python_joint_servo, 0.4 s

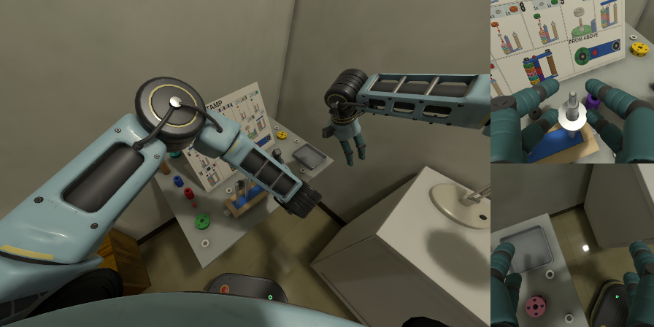R joints 118 34 -123 92 -91 85 27, 551 -260 211, 19 -40 -89, -90 -43 0, 112, tips 19 -66 131, 19 66 131, -19 66 131, -19 -66 131. L joints 105 -13 -124 96 -121 95 49, 485 -16 142, 77 36 -52, 42 -91 0, 25, tips 19 21 131, 19 -21 131, -19 -21 131, -19 22 131. Torso joints 657. Base. Head 7 51. Camera 129 8 592, 62 8 -78, 12 -99 0
right.servo_j([2.061, 0.598, -2.154, 1.611, -1.597, 1.484, 0.474])
right.gripper.move(0.112)
right.move_thumb(0.019, -0.066, 0.131)
right.move_index(0.019, 0.066, 0.131)
right.move_middle(-0.019, 0.066, 0.131)
right.move_ring(-0.019, -0.066, 0.131)
left.servo_j([1.827, -0.227, -2.160, 1.675, -2.117, 1.649, 0.861])
left.gripper.move(0.025)
left.move_thumb(0.019, 0.021, 0.131)
left.move_index(0.019, -0.021, 0.131)
left.move_middle(-0.019, -0.021, 0.131)
left.move_ring(-0.019, 0.022, 0.131)
torso.move(0.657)
base.move(0.000, 0.000, 0.000)
head.move(0.122, 0.889)

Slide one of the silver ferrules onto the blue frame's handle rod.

right.servo_j([2.062, 0.599, -2.154, 1.612, -1.596, 1.485, 0.473])
left.servo_j([1.570, -0.230, -2.220, 1.536, -2.300, 1.630, 0.858])
left.gripper.move(0.026)
left.move_index(0.019, -0.021, 0.132)
left.move_middle(-0.019, -0.011, 0.127)
left.move_ring(-0.019, 0.009, 0.127)
